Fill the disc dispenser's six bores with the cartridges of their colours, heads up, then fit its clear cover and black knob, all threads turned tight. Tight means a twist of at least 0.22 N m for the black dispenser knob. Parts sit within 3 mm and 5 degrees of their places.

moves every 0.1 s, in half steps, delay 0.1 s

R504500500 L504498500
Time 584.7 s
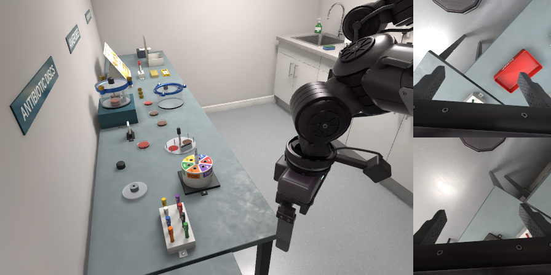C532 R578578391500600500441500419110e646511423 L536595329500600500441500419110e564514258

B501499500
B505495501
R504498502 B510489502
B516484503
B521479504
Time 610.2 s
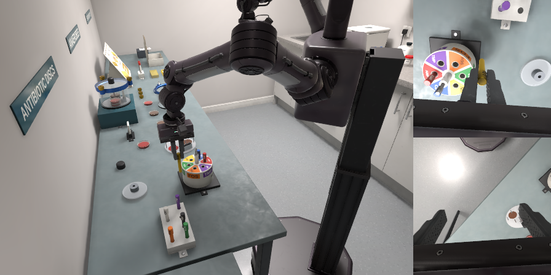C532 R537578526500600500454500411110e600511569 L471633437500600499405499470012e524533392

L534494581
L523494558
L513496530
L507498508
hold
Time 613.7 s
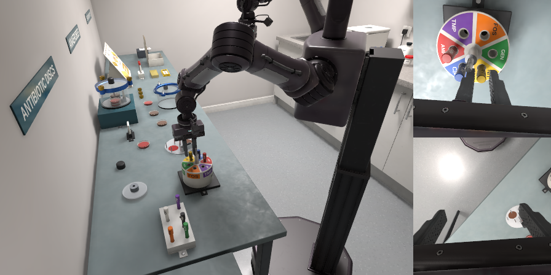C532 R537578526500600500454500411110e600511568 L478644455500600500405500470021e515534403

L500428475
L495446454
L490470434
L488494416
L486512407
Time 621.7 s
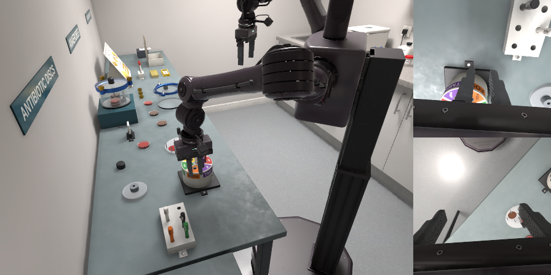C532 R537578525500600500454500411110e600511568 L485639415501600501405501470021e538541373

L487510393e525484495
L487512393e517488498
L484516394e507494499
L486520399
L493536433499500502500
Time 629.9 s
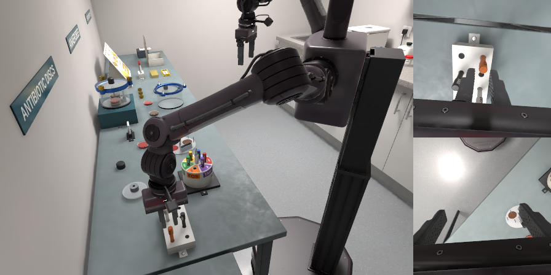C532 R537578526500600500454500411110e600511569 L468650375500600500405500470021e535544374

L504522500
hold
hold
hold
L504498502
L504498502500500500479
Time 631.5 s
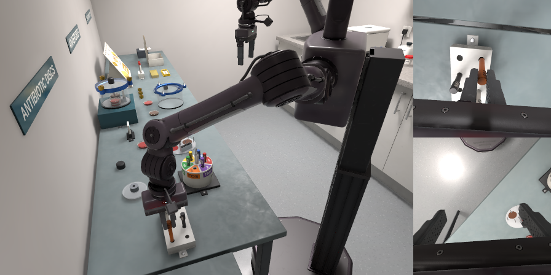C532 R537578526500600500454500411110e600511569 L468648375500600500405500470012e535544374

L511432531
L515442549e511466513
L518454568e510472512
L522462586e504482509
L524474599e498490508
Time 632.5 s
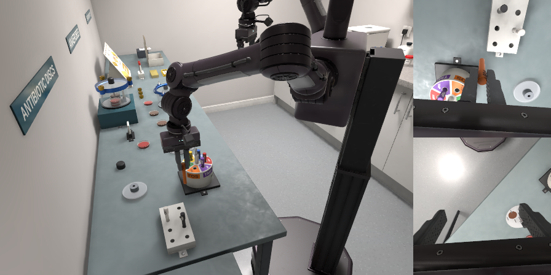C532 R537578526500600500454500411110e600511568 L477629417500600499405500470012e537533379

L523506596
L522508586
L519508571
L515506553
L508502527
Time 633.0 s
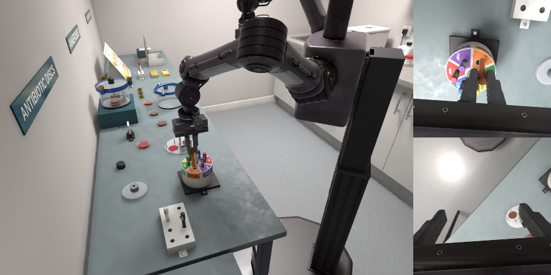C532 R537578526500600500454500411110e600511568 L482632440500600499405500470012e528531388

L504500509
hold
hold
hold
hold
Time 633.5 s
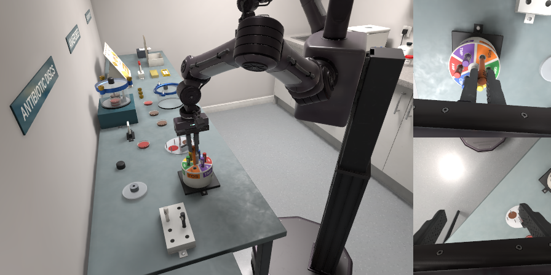C532 R537578526500600500454500411110e600511568 L483632442500600500405500470012e527531390

L502508501
L501518498501500503500
L501524498
L502528501
L504536502
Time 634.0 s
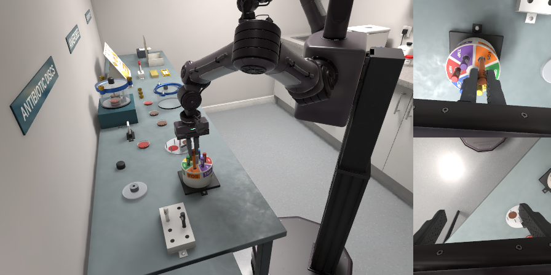C532 R537578526500600500454500411110e600511568 L482637442499600500405499470012e526532390

L504542502
L503548499
L503550499
L503544499
L504534497
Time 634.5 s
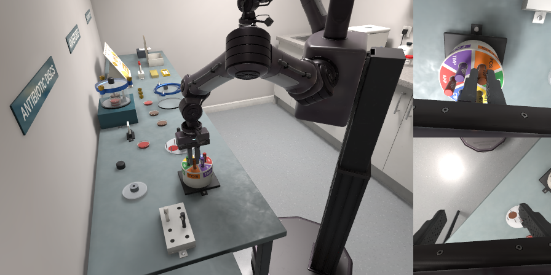C532 R537578526500600500454500411110e600511568 L482647443499600500405499470012e521536392

L504514497
L504506497
L504504497
hold
L504504497
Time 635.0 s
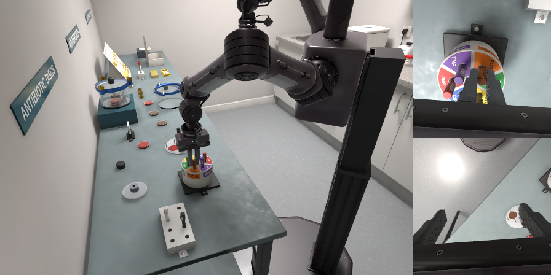C532 R537578526500600500454500411110e600511568 L482648443499600501405499470012e521537392

hold
L504504497497500501510
L504504497497500501509
hold
hold
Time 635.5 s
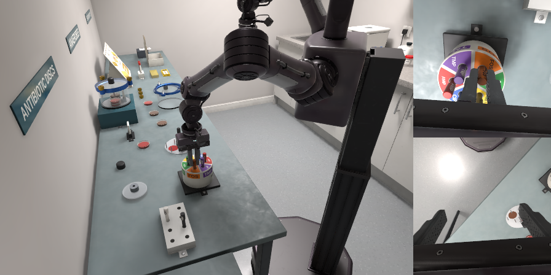C532 R537578526500600500454500411110e600511568 L482648443499600500405499470015e521537392

hold
hold
L504490502
L504466502e511482501
L504436502
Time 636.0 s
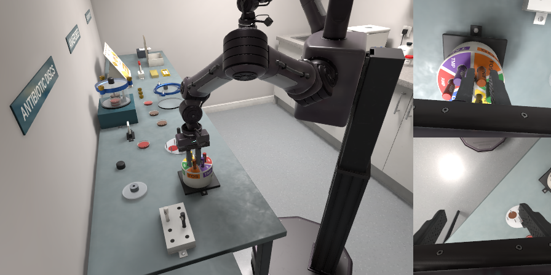C532 R537578526500600500454500411110e600511568 L482647442499600500405499470021e521536392

L502410501
L503398499501500498500
L504408500
L504430500
L502462501
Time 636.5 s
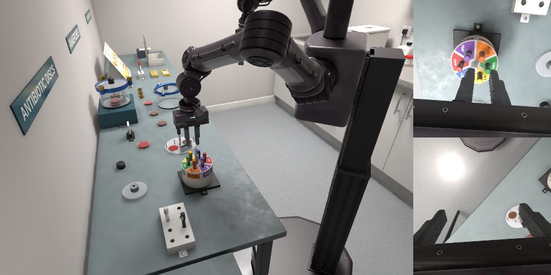C532 R537578526500600500454500411110e600511568 L482625442499600501405499470021e530528389

L502488501
hold
hold
hold
hold
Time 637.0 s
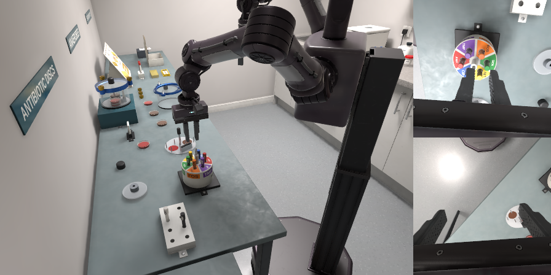C532 R537578526500600500454500411110e600511568 L482621442500600500405500470021e531527389

B501500502
B503499509
L502498501 B505498518
B508496528
B511495537
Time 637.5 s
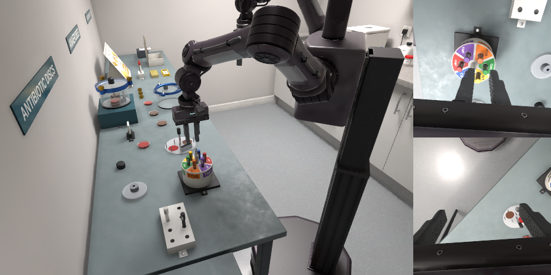C532 R534578524500600500457500410110e596511569 L483621438500600500406500466021e533527388

B514495545
B517494552
B519493559
B520493565
B521493570
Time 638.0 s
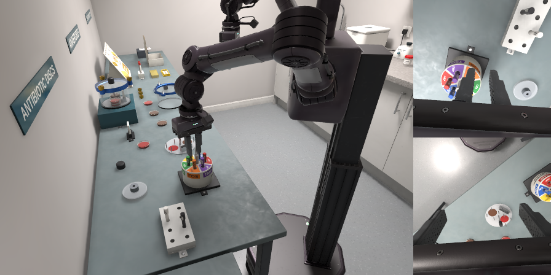C532 R519578514500600500476500403110e573511570 L485621420500600500415500448021e544527381

B523492573
B524492576
B524492578
B524492579
B524492578
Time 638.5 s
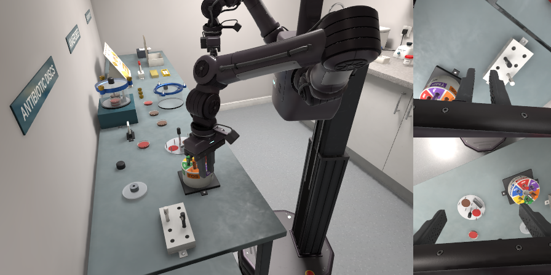C532 R502578493500600500505500400110e538511563 L497621393500600500433500426021e563527373

B523492576
B522492573
B521492569
B520493563
B518494556
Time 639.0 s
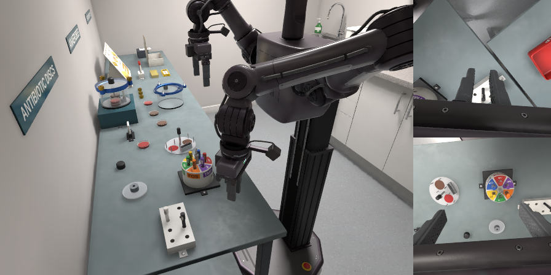C532 R491578469500600500533500406110e505511546 L514621372500600500457500410021e585527372

B516494550
B513495543
B510496534
B507497525
B505498516
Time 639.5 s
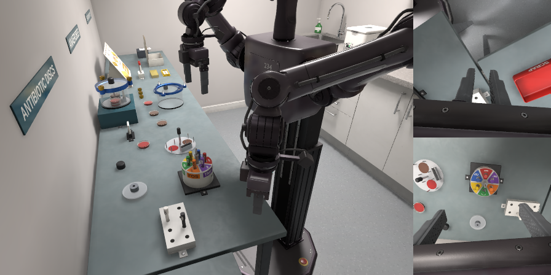C532 R488578454500600500548500412110e488511531 L527621362500600500473500404021e598527374

hold
hold
hold
hold
hold
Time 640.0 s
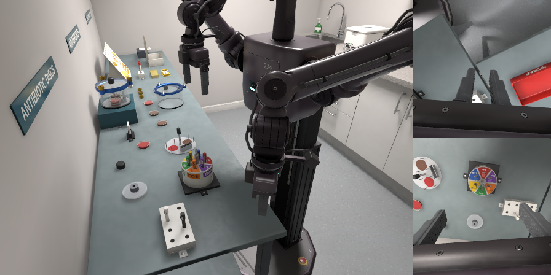C532 R488578453500600500550500413110e485511528 L529621361500600500474500403021e600527374

R485520499500484500460e504496497
R467542494500468500460e506494497
R456560490500464500460e495506488
R446570487500464500500e479520480
R440578486498464499460e469526472
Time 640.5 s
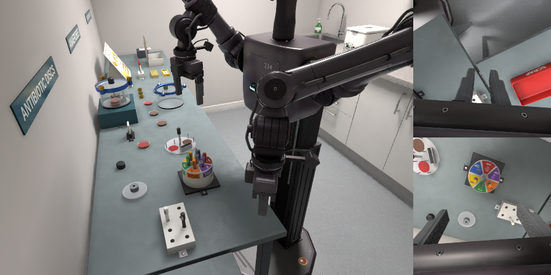C532 R480588450500600501568500427096e486511527 L529621361500600500474500403021e600527374

R439582483497464501468e469528470
R437584482499464502500e471532464
R436586484499462502500e474536459
R438584485499462502500e475536457
R436584484499464502500e468546458
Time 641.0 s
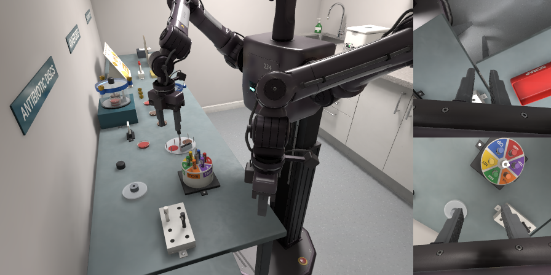C532 R462612445500600501590500456057e478519518 L529621361500600500474500403021e600527374

R437584482497464501500e458566459
R436586484497464501500e455580462
R436586484499464502500e462582461
R438584485499464502500e471582457
R439584483499464502500e478586456
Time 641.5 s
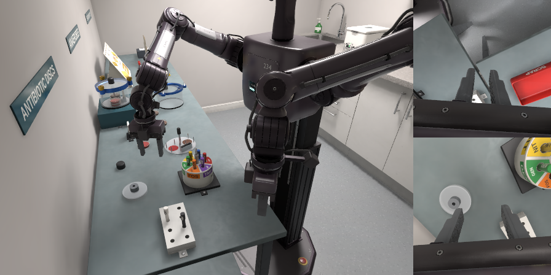C532 R446634440500600500599500486057e468536508 L529621361500600500474500403021e600527374

R439584483499464502500e485590456
R445578484500464500500e493594453
R448570486500464500500e505580453
R458558489497464501500e512566456
R470540493497466501500e512558465
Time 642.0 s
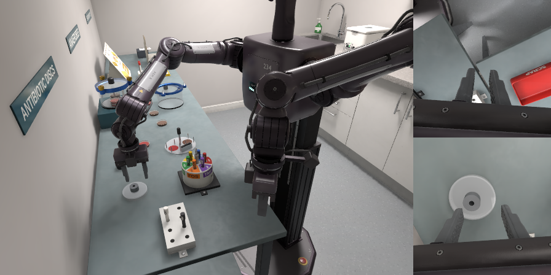C532 R428658435500600501597499525057e465559497 L529621361500600500474500403021e600527374

R485520499499478502500
hold
hold
hold
hold
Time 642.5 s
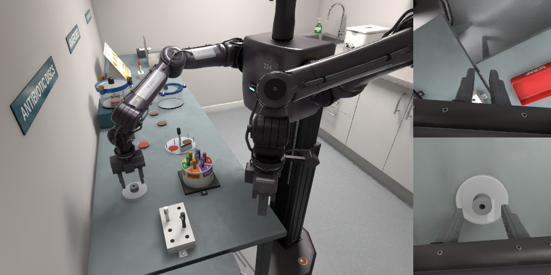C532 R425662434500600500593500537057e466566493 L529621361500600500474500403021e600527374

hold
R502500505
R504500509
hold
hold
hold
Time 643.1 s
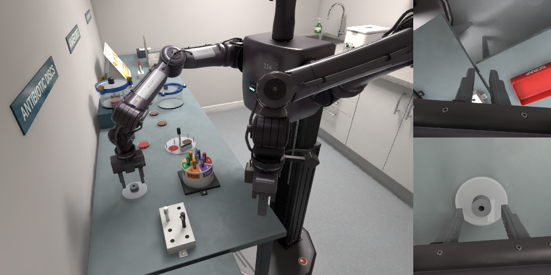C532 R425662434500600500593500537057e465566494 L529621361500600500474500403021e600527374

R502512505
R501528507
R501528507e506532489
R502520505e504530488
R502510505e503520490
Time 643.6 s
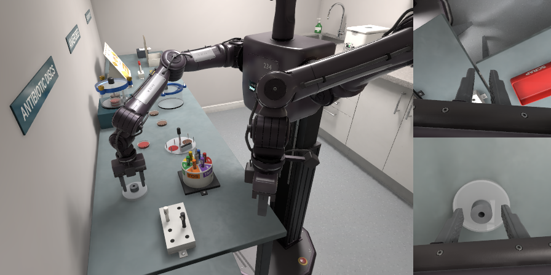C532 R425667435500600500593500537057e465569493 L529621361500600500474500403021e600526374

hold
hold
hold
R502500505500500500460
R502500505500500500460
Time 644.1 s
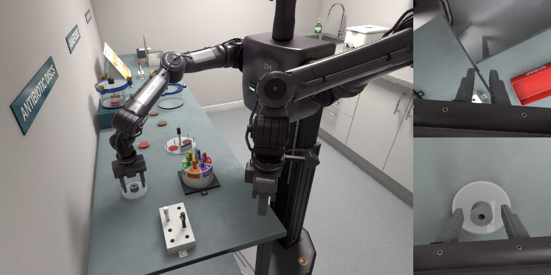C532 R425668435500600500593500537057e465571493 L529621361500600500474500403021e600527374

R503498504500500500460
R503498504
R503498504500500500460
R502498505500500500463
hold
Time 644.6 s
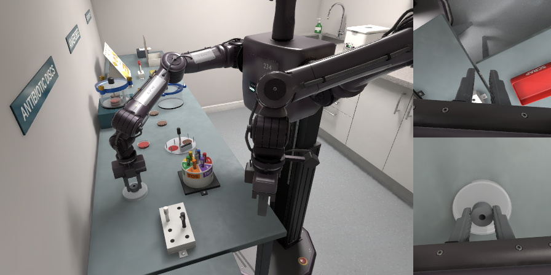C532 R425668435500600500593500537030e466571493 L529621361500600500474500403021e600527374

hold
R503494504500498500500
R504468505500486500500
R506436506500472500500
R516412508498466499500
R533404511498464499500
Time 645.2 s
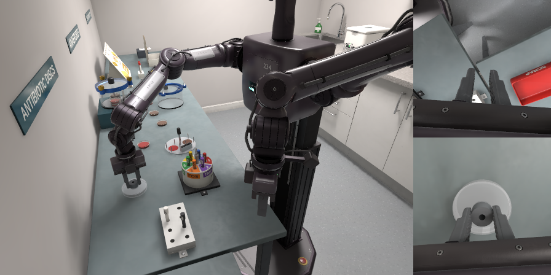C532 R425662435500600500588500547030e465566495 L529621361500600500474500403021e600527374

R550404517501466498500
R564412521501466498500e503430533
R578426524500464500500
R591440526500464500500
R596454529501466498500
